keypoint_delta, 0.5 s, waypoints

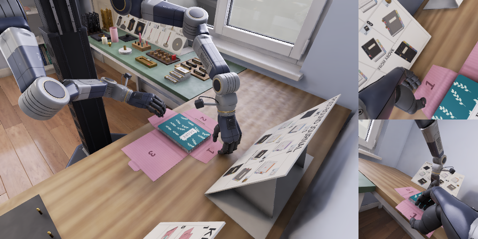R -60 546 704, 59 81 6, 77 -54 -34, 33, tips 16 22 124, 21 70 125, 4 70 125, -12 70 122, -28 73 109. L 175 552 518, -11 96 25, -38 -27 88, 32, tips 15 -24 124, 21 -73 126, 4 -70 125, -12 -70 121, -28 -72 110. Base. Camera 1324, 3 64 77, 100 -5 0

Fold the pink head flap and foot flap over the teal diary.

R501492498512491495489507505t497505500m500500500r500500500l500500500 L499491501500501497497499505t500499501i501505500m500500500l500500500 B500500500
